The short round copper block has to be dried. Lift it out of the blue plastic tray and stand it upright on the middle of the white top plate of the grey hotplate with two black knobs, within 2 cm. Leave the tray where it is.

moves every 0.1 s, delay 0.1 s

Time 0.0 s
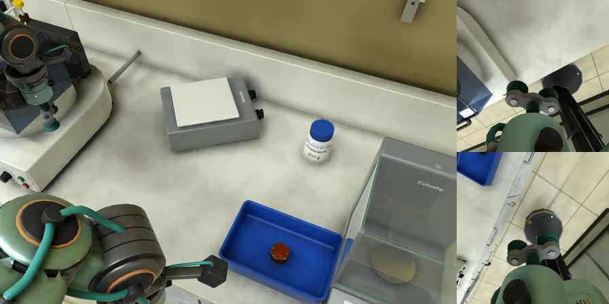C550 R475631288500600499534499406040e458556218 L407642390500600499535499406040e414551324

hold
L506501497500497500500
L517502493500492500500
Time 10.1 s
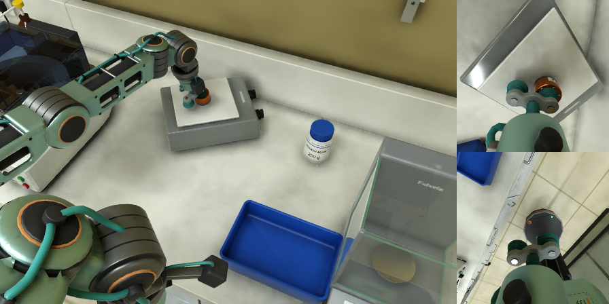C550 R475631288500600499534499406040e458556218 L474683451511598516570481569000e419628377

hold
hold
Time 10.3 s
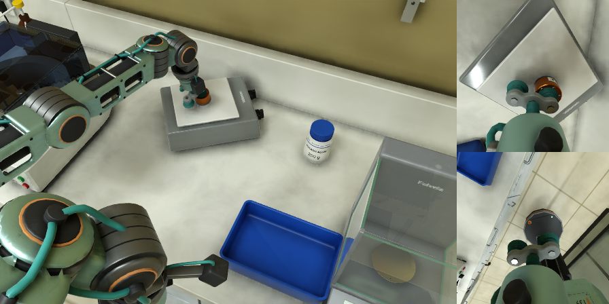C550 R475631288500600499534499406040e458556219 L474683451511598516570481569000e419629377

Re500500501 L497499496500500500530e496487504
Le495488504
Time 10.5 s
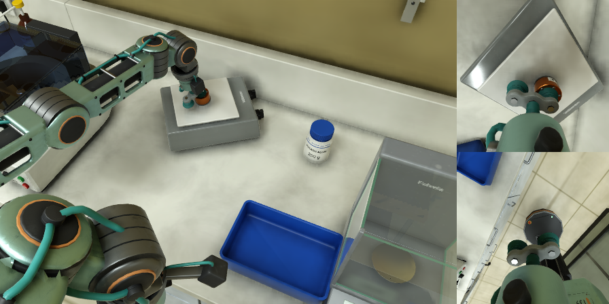C550 R475631288500600499534499406040e458556219 L474683451512598516570480569000e419629377

L495497496
L497494497e501493500
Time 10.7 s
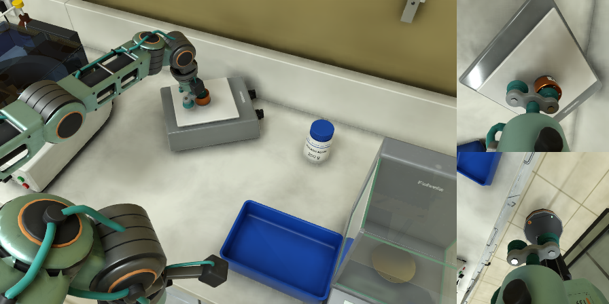C550 R475631288500600499534499406040e458556219 L474683450512598517570479568040e417626378

L499488499e503485498
L500480499e502481498
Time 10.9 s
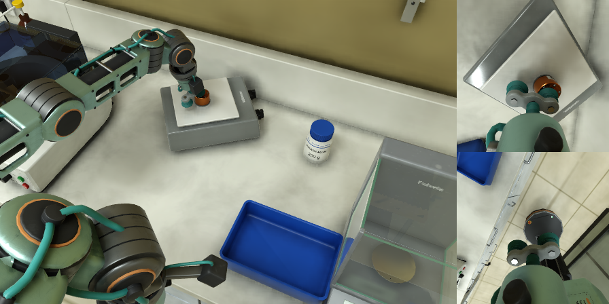C550 R474631288500600499534499406040e458556219 L474681450512598516570480569040e417624378

L499470497e500473498
L497463495e499465497
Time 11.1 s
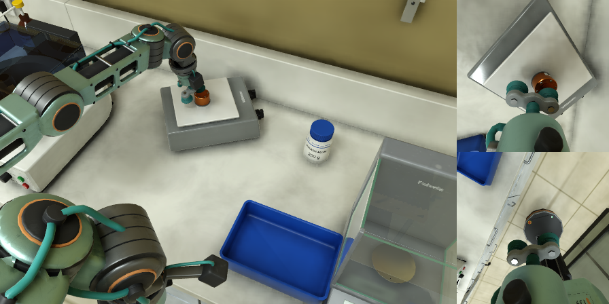C550 R475631288500600499534499406040e458556219 L474677450512598516570481569040e418620377

L495463493e499459494
L493468492e499460492
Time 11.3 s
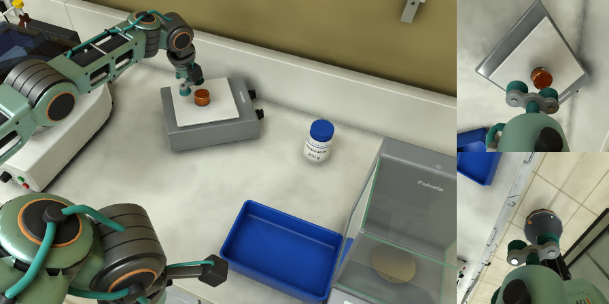C550 R475631288500600499534499406040e458556219 L473669449512598516570480569040e418613377

L493477492e499470493
L495484493
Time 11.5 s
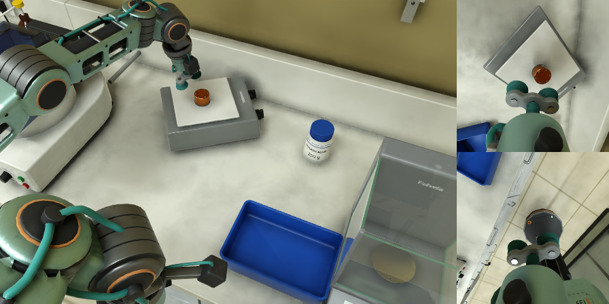C550 R475631288500600499534499406040e458556219 L472663447512598516570480569040e418605375

L497493496
hold
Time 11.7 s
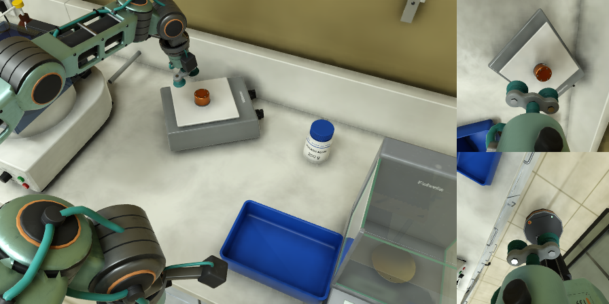C550 R475631288500600499534499406040e458556219 L471660446512598516570480569040e417600374

L500500500
hold
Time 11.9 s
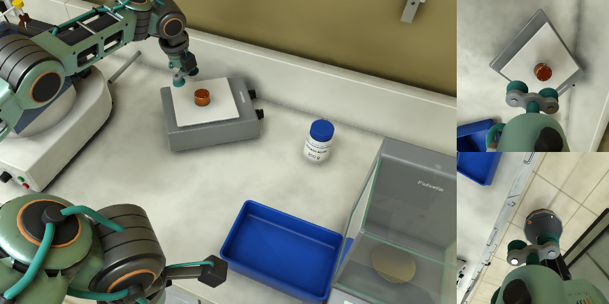C550 R475631288500600499534499406040e458556219 L471660446512598516570481569040e417599373

hold
hold
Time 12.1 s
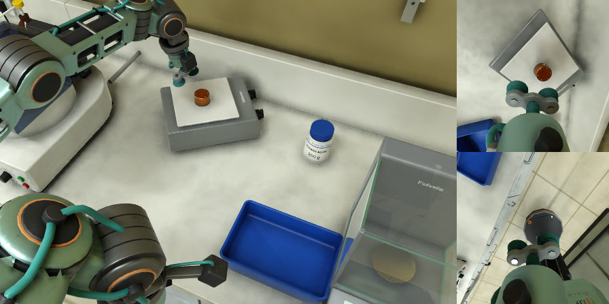C550 R475631288500600499534499406040e458556219 L471660446511598516570481569040e417599373

hold
hold
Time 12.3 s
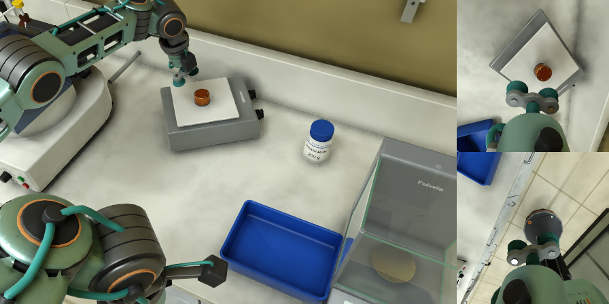C550 R475631288500600499534499406040e458556219 L471660446511598516570481569040e417599373

hold
hold
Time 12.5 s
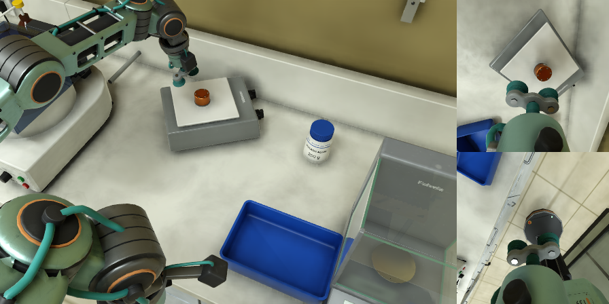C550 R475631288500600499534499406040e458556219 L471660446511598516570481569040e417599373

hold
hold
